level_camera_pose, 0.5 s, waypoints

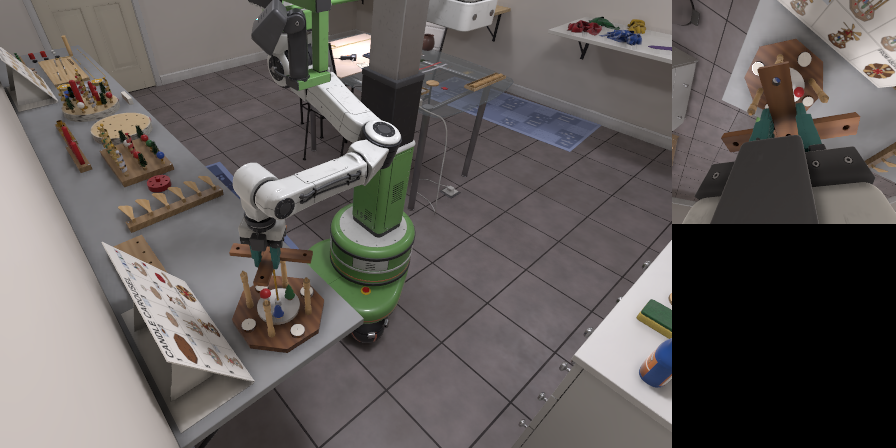R -160 700 666, -1 100 0, -99 -1 13, 34. Base. Camera 1718, 0 66 75, 100 -1 0
R460675417499600500401499513034 B500500500

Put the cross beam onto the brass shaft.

R460676417500600500401500513000
